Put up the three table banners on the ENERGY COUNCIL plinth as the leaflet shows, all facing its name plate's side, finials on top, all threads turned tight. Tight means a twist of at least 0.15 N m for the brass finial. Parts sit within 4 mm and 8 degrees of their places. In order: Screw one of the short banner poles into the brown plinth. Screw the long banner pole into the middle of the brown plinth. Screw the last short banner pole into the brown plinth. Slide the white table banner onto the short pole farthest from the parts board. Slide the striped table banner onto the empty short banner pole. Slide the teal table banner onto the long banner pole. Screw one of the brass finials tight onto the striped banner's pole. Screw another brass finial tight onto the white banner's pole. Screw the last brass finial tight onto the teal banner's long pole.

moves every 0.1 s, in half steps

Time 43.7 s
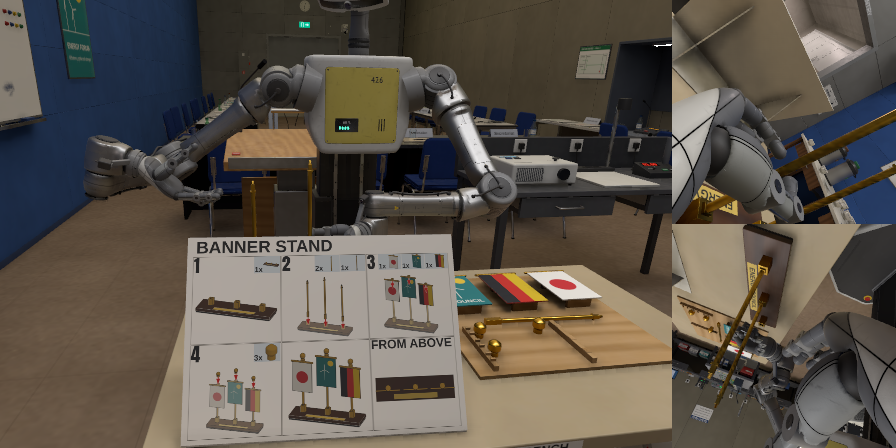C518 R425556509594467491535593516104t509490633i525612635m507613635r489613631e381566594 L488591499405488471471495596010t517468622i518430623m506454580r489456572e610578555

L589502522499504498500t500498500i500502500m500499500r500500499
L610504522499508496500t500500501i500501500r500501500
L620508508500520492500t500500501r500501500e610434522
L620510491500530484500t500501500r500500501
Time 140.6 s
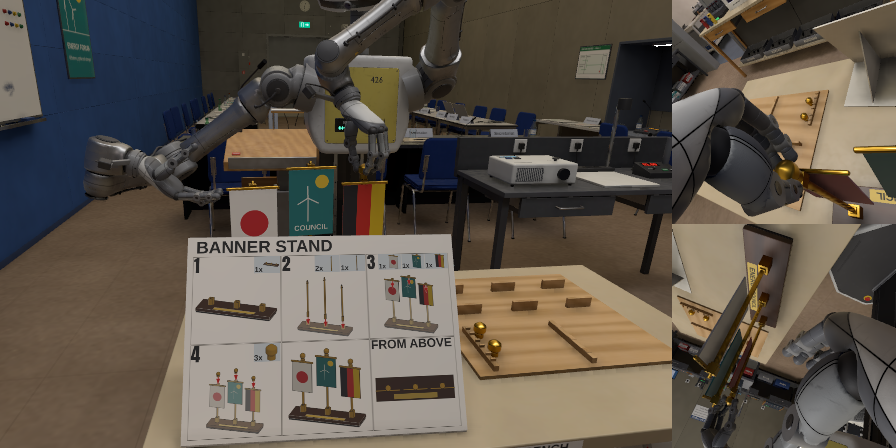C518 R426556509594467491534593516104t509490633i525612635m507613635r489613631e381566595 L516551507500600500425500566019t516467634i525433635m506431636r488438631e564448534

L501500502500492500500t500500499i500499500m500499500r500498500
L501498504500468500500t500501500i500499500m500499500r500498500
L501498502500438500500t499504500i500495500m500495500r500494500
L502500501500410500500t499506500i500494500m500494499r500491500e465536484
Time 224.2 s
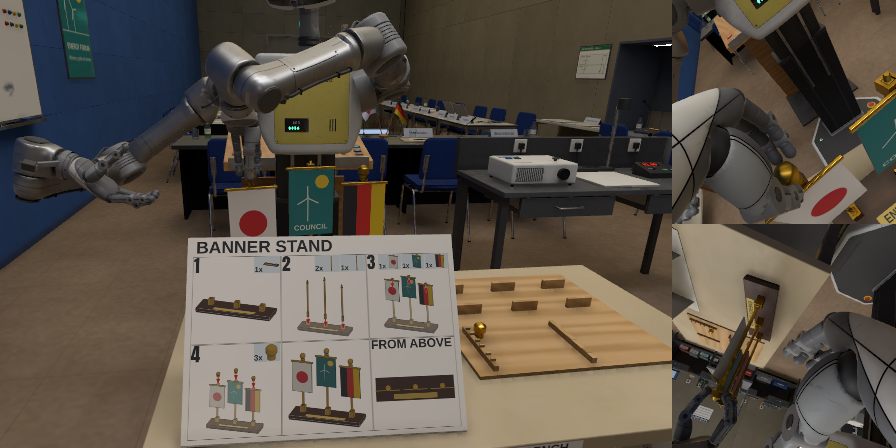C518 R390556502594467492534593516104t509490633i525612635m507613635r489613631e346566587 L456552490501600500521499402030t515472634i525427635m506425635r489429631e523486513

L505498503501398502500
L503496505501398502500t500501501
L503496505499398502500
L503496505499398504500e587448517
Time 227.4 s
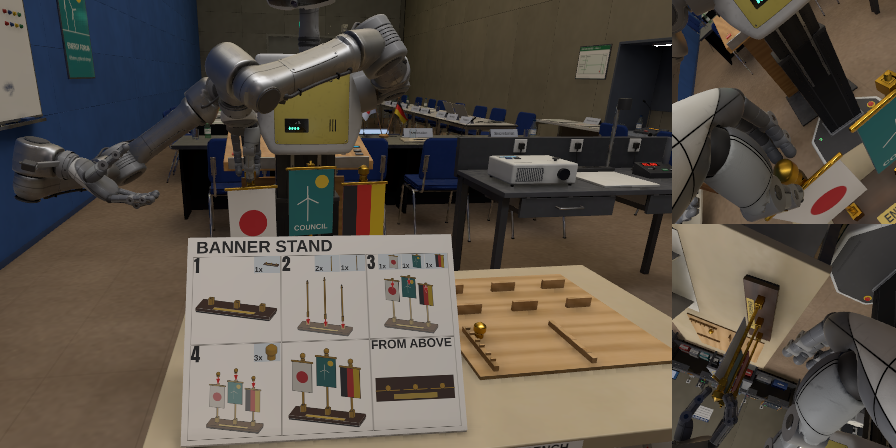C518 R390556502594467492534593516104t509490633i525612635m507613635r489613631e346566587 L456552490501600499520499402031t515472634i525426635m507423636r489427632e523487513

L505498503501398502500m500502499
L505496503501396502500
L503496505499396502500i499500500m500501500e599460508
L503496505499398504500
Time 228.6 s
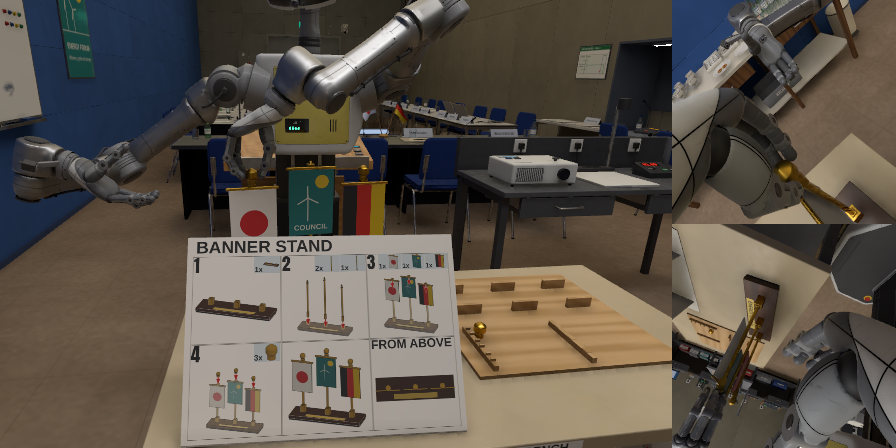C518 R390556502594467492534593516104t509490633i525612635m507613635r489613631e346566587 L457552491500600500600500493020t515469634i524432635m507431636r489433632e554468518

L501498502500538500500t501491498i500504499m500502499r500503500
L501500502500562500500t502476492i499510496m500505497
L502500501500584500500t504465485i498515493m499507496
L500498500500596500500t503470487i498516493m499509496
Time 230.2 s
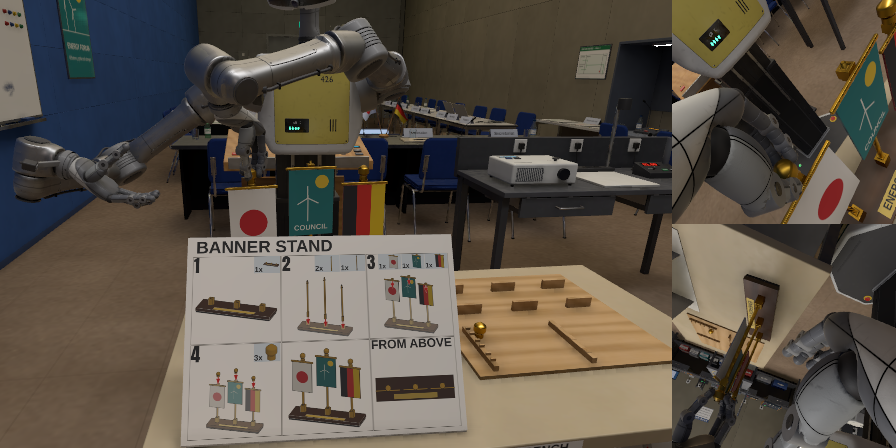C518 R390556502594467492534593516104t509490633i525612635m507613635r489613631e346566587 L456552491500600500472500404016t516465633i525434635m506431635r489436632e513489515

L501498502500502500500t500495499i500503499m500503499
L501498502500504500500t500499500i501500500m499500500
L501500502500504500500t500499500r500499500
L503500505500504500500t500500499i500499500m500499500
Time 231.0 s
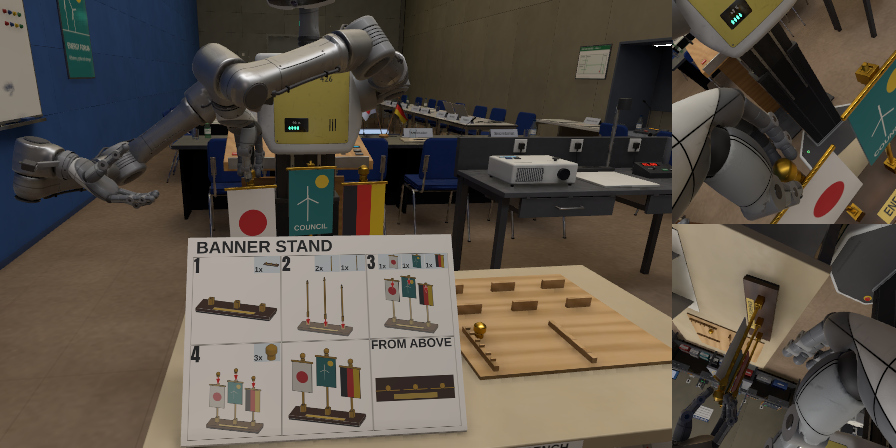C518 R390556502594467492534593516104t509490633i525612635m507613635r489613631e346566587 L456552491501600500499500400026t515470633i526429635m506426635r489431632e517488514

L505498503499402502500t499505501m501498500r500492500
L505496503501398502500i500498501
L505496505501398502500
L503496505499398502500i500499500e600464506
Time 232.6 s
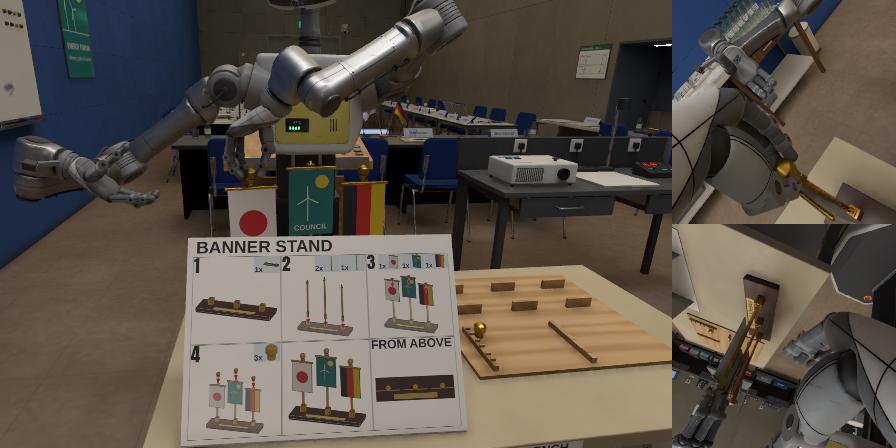C518 R390556502594467492534593516104t509490633i525612635m507613635r489613631e346566587 L457552491500600500593500464015t516463633i525433635m506430635r489435632e554475515

L499498502500592500500t502478492i498513495m500511496r500502500
L499498502501598498500t502476491i498515495m500512496
L499498504501600498500t502476491
L499498504501600498500t501476491i498513496
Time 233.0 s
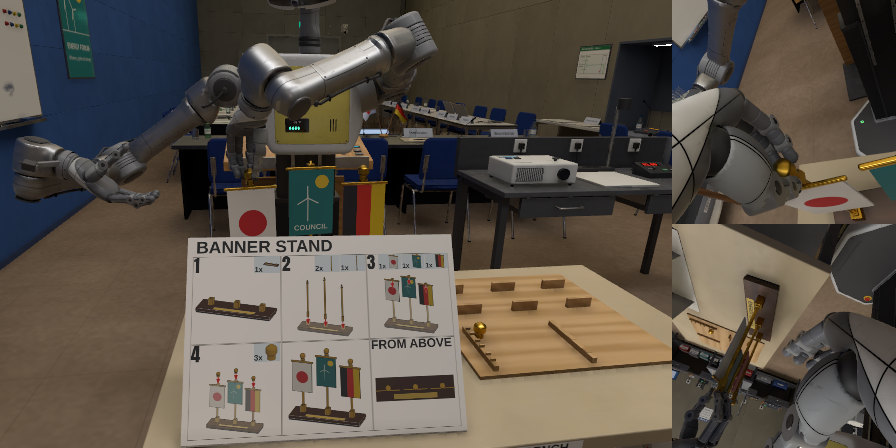C518 R390556502594467492534593516104t509490633i525612635m507613635r489613631e346566587 L456552490499600500548501412014t516463633i525435635m506430636r489437632e538485512

L501498504499598498500t501478492i498511496
L501498504499598498500t501480493i498510497m501511496
L501498504499586498500t500482494i498509497m501510496
L501498504499566498500t500484494i498508497m500509496
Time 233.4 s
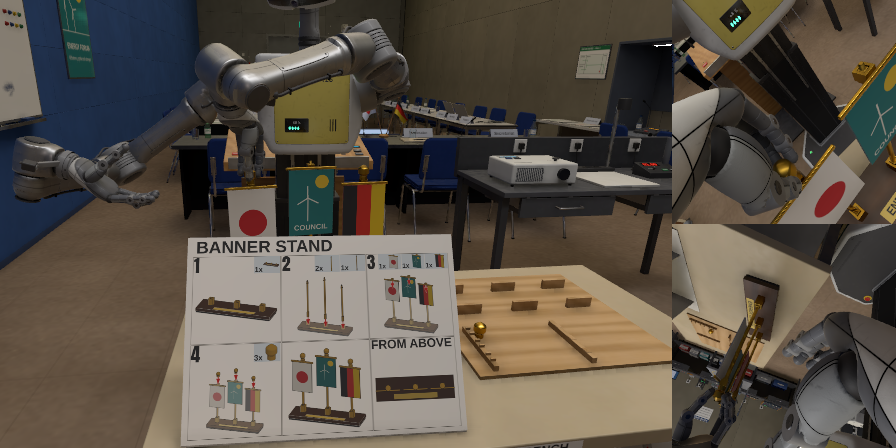C518 R390556502594467492534593516104t509490633i525612635m507613635r489613631e346566587 L456552490499600501485501401015t516464634i525435635m506430636r489437632e518489514

L501498504499542498500t500492498i499504499m500504499
L503498505499522498500t500499500i501500500m499500500
L503498505499510498500t500500499i500499500m500499500r500499500
Lt500500499i500499500m500499500
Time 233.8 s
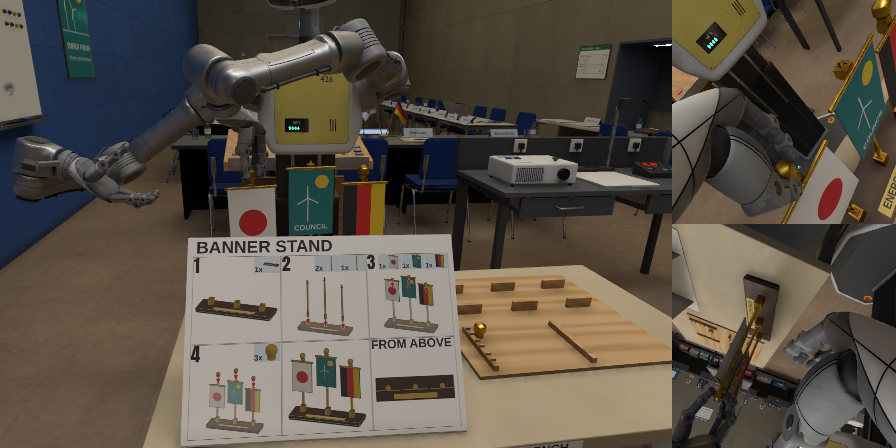C518 R390556502594467492534593516104t509490633i525612635m507613635r489613631e346566587 L456552491500600501470501405018t516466634i525434635m506429636r489436632e512489515

L501498502498490499500i500499500m500499500r500498500
L503498503500468500500t500501500i500498500m500498500r500498500e516498496
L503498503500442500500t499505500i500494500m500494500r500494500
L505500503500418500500t499507500i500493500m500495499r500491500
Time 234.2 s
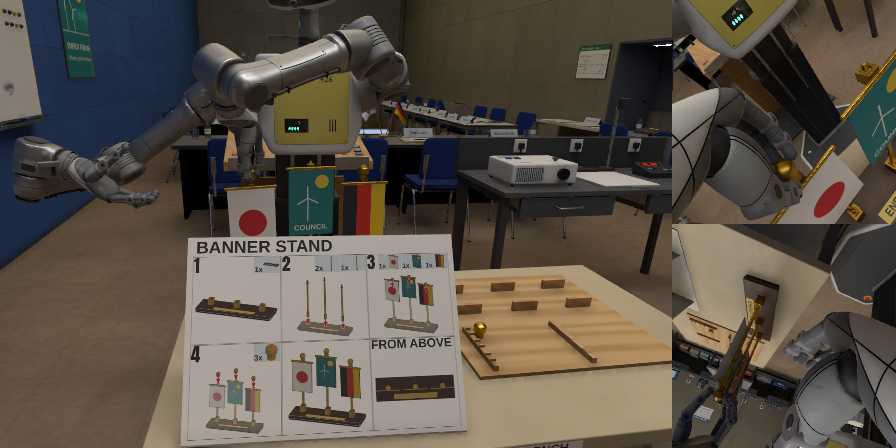C518 R390556502594467492534593516104t509490633i525612635m507613635r489613631e346566587 L456552490501600500499500400026t515469633i525429635m506425636r489432632e517488514

L505498503499402502500t499506501m501498500r500491500
L505496503499396502500m501502500
L505496503499396502500
L503496505499398502500
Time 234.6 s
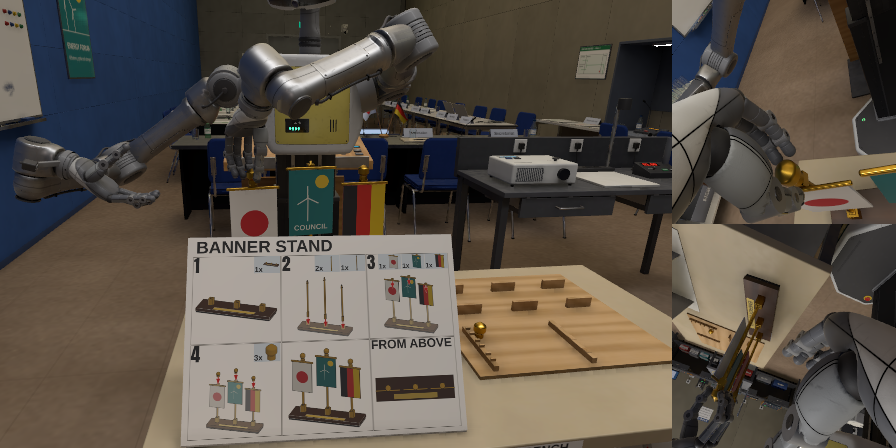C518 R390556502594467492534593516104t509490633i525612635m507613635r489613631e346566587 L457552490502600500567499426032t515474634i525426635m507425636r489424632e538484512

L503496505499398504500
L503496505499398504500
L503496505499410504500
L503496505499430504500t500498500i500499501m500501500r500501500
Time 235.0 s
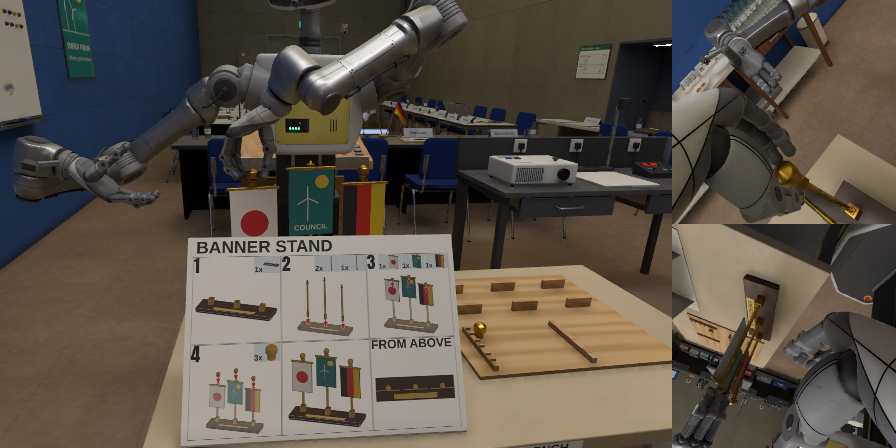C518 R390556502594467492534593516104t509490633i525612635m507613635r489613631e346566587 L457552491501600500599499484032t515474634i525425635m507426636r489424632e553473516

L501498502499458502500t501495500i500502501m500504500r500505500
L501498502499484502500t501494500i499505500m500506500r500506500
L501498502499500502500t501495500i499507500m500506500r500506500
L503498503499504502500t501496500i500507500m500505500r500505500
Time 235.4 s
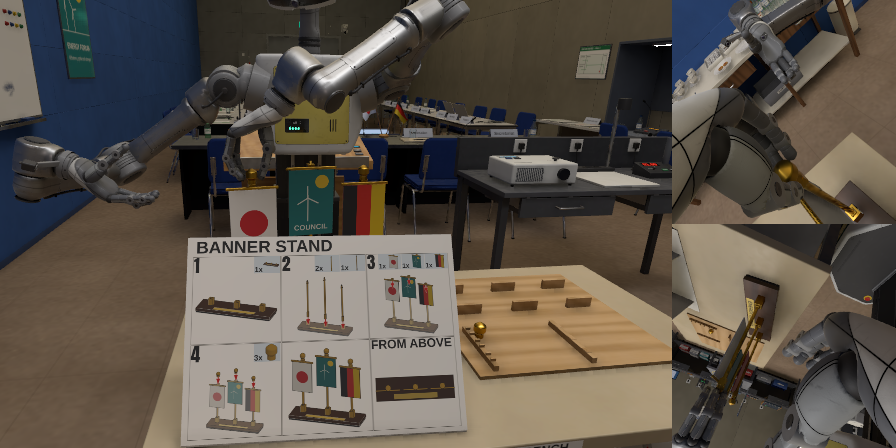C518 R390556502594467492534593516104t509490633i525612635m507613635r489613631e346566587 L456552491500600500600500495021t515468635i525431636m507431636r489431632e555468518

L503498503500516500500t500493498i500504499m500503499r500505500
L503498503500534500500t502480493i499509496m500506497r500504500
L501498502500558500500t503470488i498514494m499509496
L499498502500580500500t502475490i498512495
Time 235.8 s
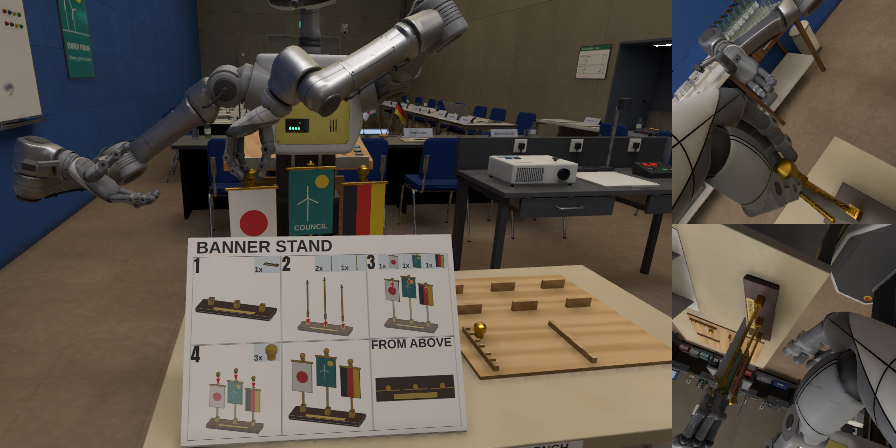C518 R390556502594467492534593516104t509490633i525612635m507613635r489613631e346566587 L457552491500600500594500465016t516464633i525434634m506431636r489436632e554475515

L500498500500594500500t502475490i498513495m500512495r500502500
L499498502500598500500t502476491m500512495
L499498504501600498500t502476491
L499498504501598498500t501477491i499512496
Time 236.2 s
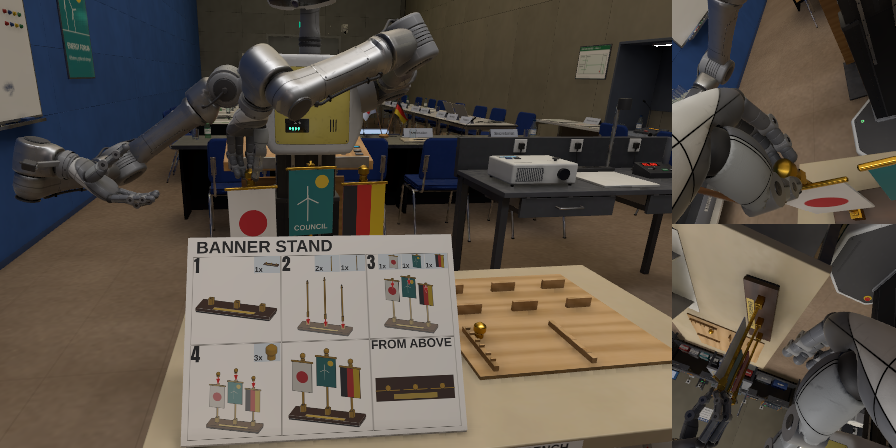C518 R390556502594467492534593516104t509490633i525612635m507613635r489613631e346566587 L457552490499600500548500412015t516464633i525434634m506431636r489437632e539486512

L499498504501598498500t501478492
L499498504499598498500t501480493i498511497m500511496e379516517
L501498504499586498500t501480493i498510497
L500496506499566498500t500481494i498509497
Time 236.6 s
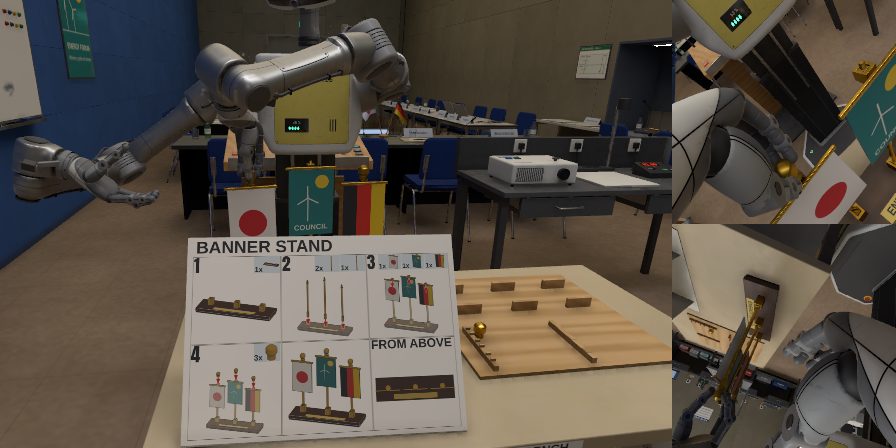C518 R390556502594467492534593516104t509490633i525612635m507613635r489613631e346566587 L456552490499600501485501401015t516464633i525434635m506431636r489437632e518489514

L503498505499542498500t500482494m500510496
Lt500483494i499508497
L503498503499506498500t499487496i499506498m500508496
Lt499491497i499504499m501508497
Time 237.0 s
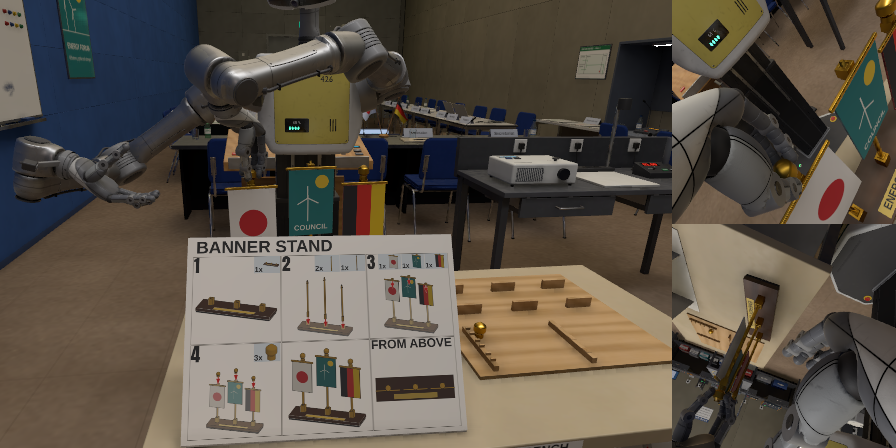C518 R390556502594467492534593516104t509490633i525612635m507613635r489613631e346566587 L456552490500600501472501404016t516465634i525434635m506431636r489437632e513489515

Lt499490497
Lt499489497m500507497
Lt499495499i500502500m500504499
L503498505500502500500t500499500i501500500m499500500
L503498505500504500500t500500499i500499500m500499500r500499500
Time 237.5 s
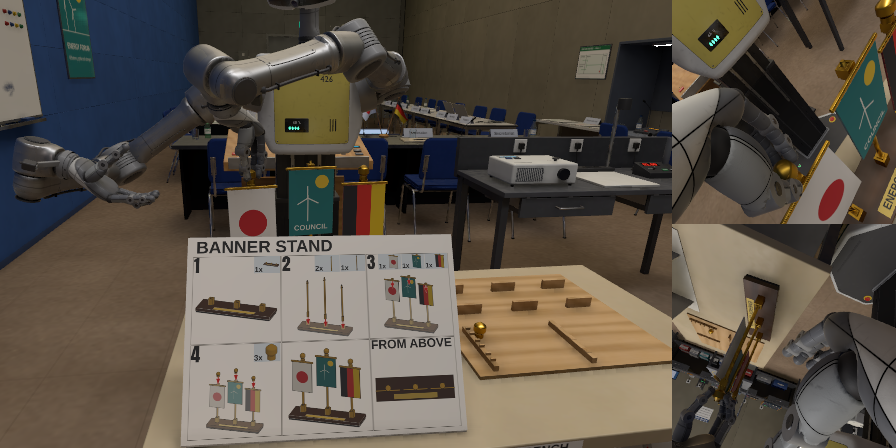C518 R390556502594467492534593516104t509490633i525612635m507613635r489613631e346566587 L456552491500600501471501404018t516467634i525434635m506431636r489437632e512489515

L503498503500506500500t500500499
L503498503500492500500t500501500i499499500m500499500r500498500
L505498503498468499500t500501500i500498499m500498499r500498500
L512498503498440499500t499505500i500494500m500495499r500494500
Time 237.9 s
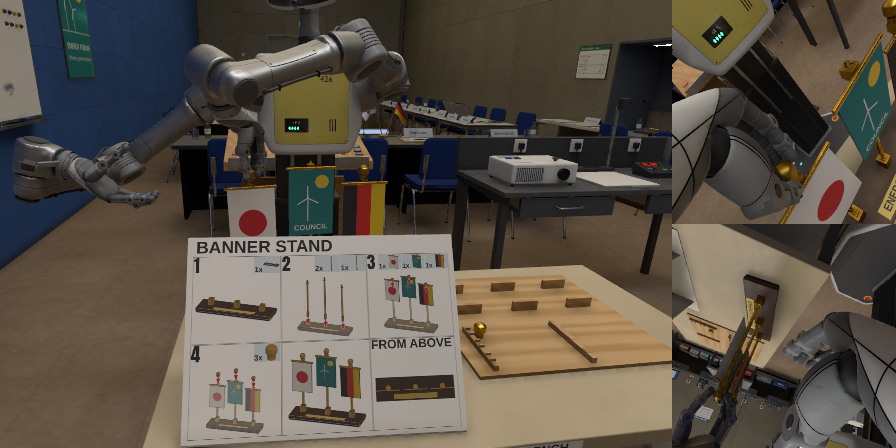C518 R390556502594466492534593516104t509490633i525612635m507613635r489613631e346566587 L456552490501600500479500402021t516468634i524432635m506429636r489435632e514489515

L515498506499416502500t499505500r500491500
L512498508499402502500i500496501m500498500r500491500e604482485
L508496508501398502500i500498500
L501494511501398502500i500499500
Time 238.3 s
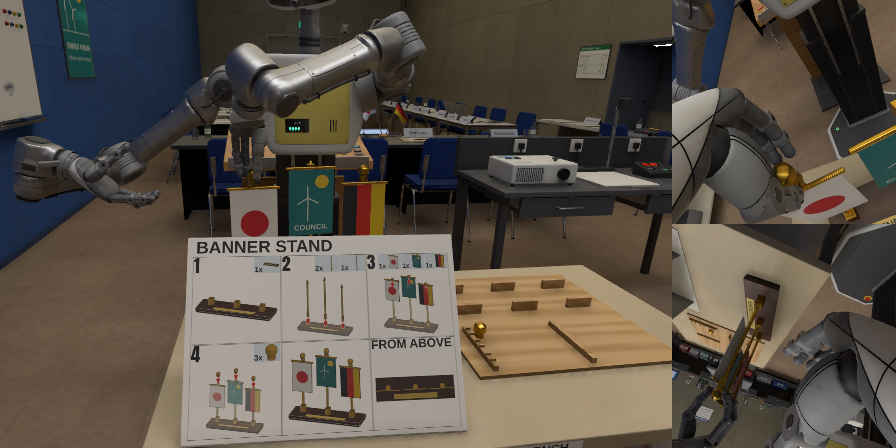C518 R391556502594467492534593516104t509490633i525612635m507613635r489613631e346566587 L458552491502600500544499410030t515473634i525427635m506425635r489426632e535485512

L499496510499398502500i500499500
L497496510499398504500
L498496508499398504500
L498496506499410504500
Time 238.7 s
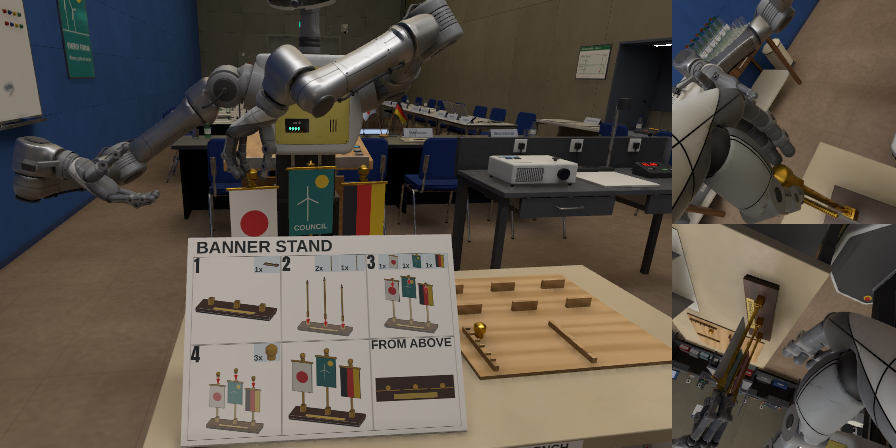C518 R390556502594467492534593516104t509490633i525612635m507613635r489613631e346566587 L457552492502600500593498463031t515473634i525426635m506425635r489425632e553476515

L498496506499430504500
L498496506499458504500
L499496504499482502500
L502498501
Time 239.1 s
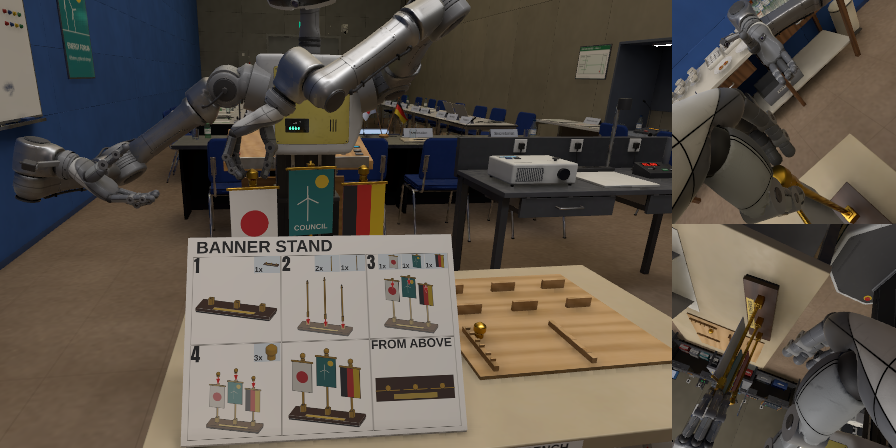C518 R390556502594466492534593516104t509490633i525612635m507613635r489613631e346566587 L457552493500600500600500497031t515473634i525426635m506425635r489425632e555467518

hold
L503498503
hold
hold
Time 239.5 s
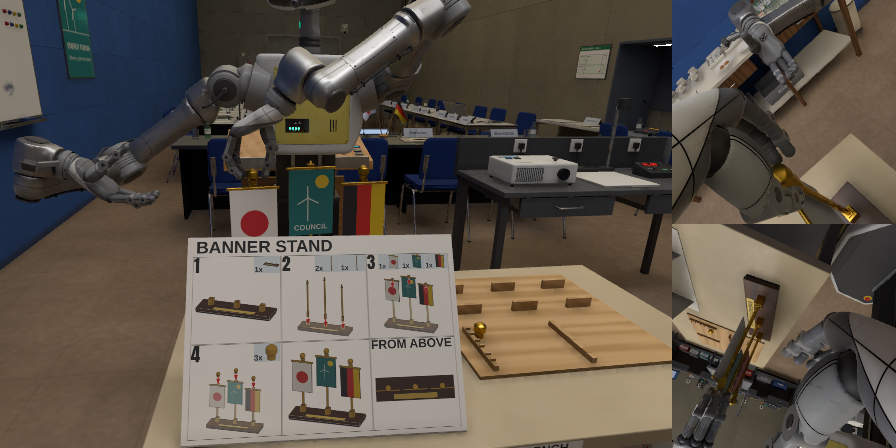C518 R390556502594467492534593516104t509490633i525612635m507613635r489613631e346566587 L457552493500600500600500497031t515473634i525426635m506425635r489425632e555467518

L502498501
L502496499500502500500t500501500i500499500r500501500
L502496499500504500500t500498500i500503500m500504500r500505500
L502496501500504500500t501496500i500504500m500505500r500506500
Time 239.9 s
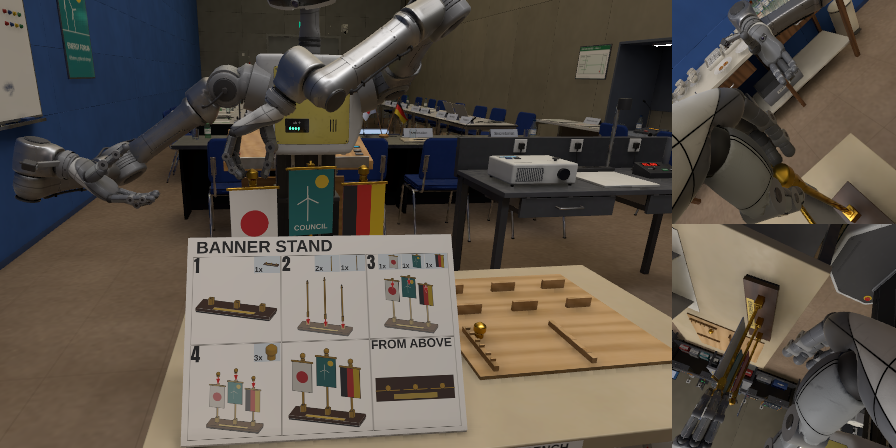C518 R390556502594467492534593516104t509490633i525612635m507613635r489613631e346566587 L457552492500600500600500496031t515473634i525426635m506426635r489427632e555467518

L501498502500504500500m501505500r500506500
L501498502500504500500i500504500m501505500r500506500
L503498503500504500500t500498501i500504500m500505500r500506500
L503498505499504502500t500497501i500504500m500505500r500506500
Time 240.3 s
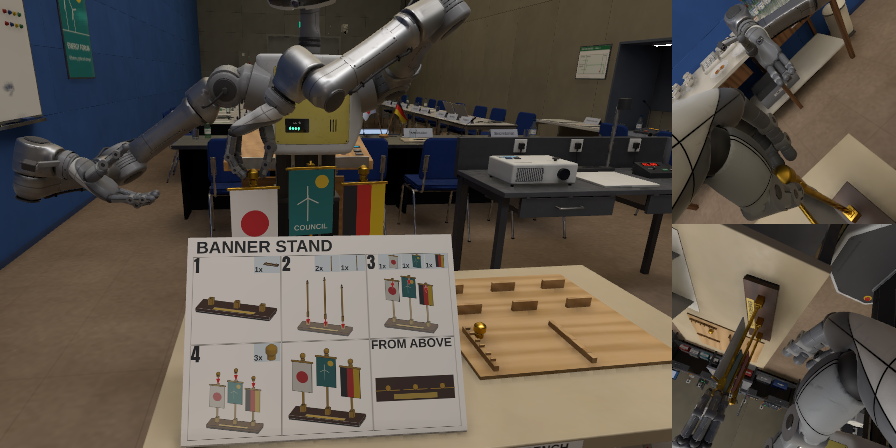C518 R390556502594467492534593516104t509490633i525612635m507613635r489613631e346566587 L457551492501600500600499493021t515470634i525431635m507432636r489435632e555468518

L502498507499504502500t500502500i500504500m500500499r500506500
L502500507500504500500i500504500m500499499r500506500
L502500507500504500500i500504500r500506499
L502498507500506500500i500504500
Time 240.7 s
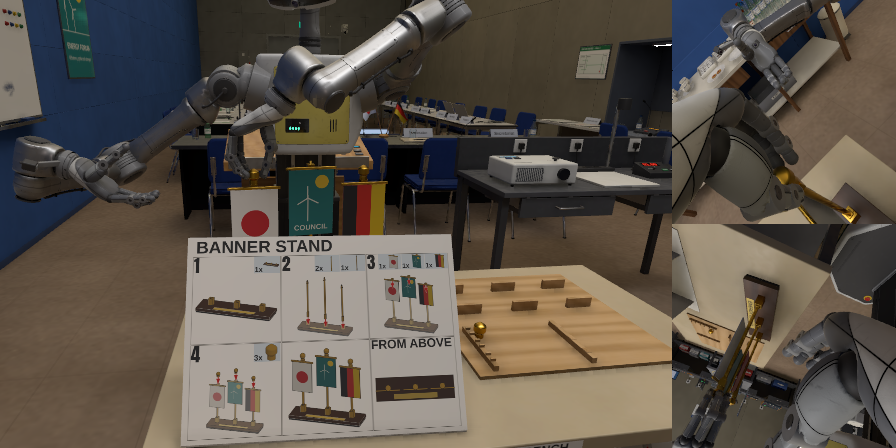C518 R390556502594467492534593516104t509490633i525612635m507613635r489613631e346566587 L457552493500600500600500490021t515471634i525436635m507432635r489441632e556469518

L504498507i500504500
L502498507500504500500i500505500
L502498507i500505500
Li500505500
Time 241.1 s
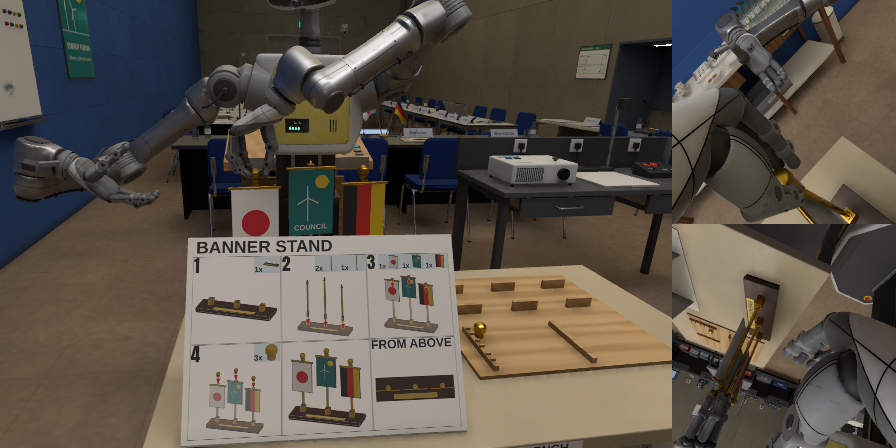C518 R390556502594467492534593516104t509490633i525612635m507613635r489613631e346566587 L457552494500600500599500487018t515472634i525442635m507432635r489444631e556470517

Lt501489498i499504498m500502499r499498500
Lt503474493i498510495m500507498
Lt504463486i497516491m499511496
L501498502500498500500t503472488i498510494m499510496r500499500
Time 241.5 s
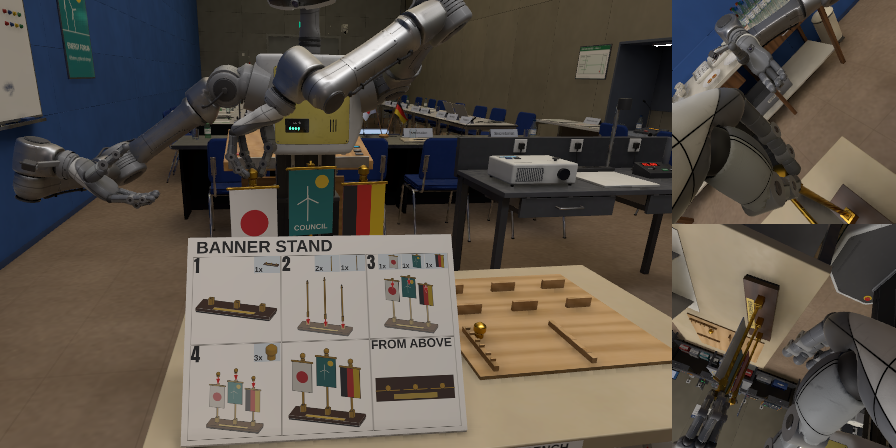C518 R390556502594467492534593516104t509490633i525612635m507613635r489613631e346566587 L457551494500600500599500487004t517461632i522450632m507431636r488441631e556470517

L501500504500490500500t500489496i501495501m500504498r501495500
L500500506500488500500t498507501i503484503m501497499r500487500
L503500505t498514502i502478503m500495499r500488500
L503500503500502500500t497516502i502482502m500496500r500488500
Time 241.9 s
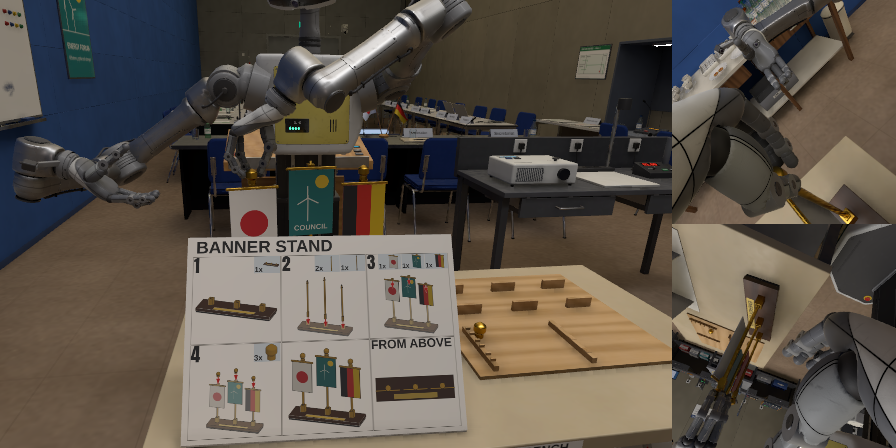C518 R390556502594467492534593516104t509490633i525612635m507613635r489613631e346566587 L457552494500600500600500492017t516465633i524435634m507428635r488430631e556468518

Lt498509501i501490501r500494500
L502500501t500502500r500497500
L501500496498496499500t500499500
L500498494498492499500r500501500
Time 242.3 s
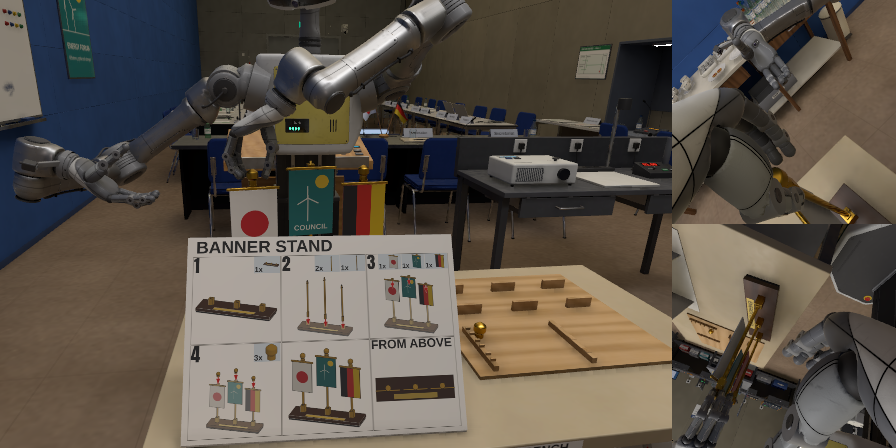C518 R390556502594467492534593516104t509490633i525612635m507613635r489613631e346566587 L457552493500600500600500492032t515474634i525426635m507425635r488424631e556468518

L501498498500490500500
L501498502500492500500
hold
hold
